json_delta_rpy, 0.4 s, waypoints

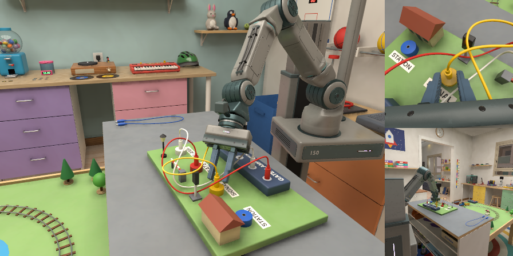R 493 -493 839, 58 -31 -75, -49 -87 -2, 26. Base. Camera 1052 -601 1187, -93 8 -37, 8 100 0

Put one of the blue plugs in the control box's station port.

{"arm": {"position": {"x": -97.6, "y": -14.9, "z": 107.8}, "rotation": {"roll": -7.2, "pitch": 3.7, "yaw": 5.8}}}
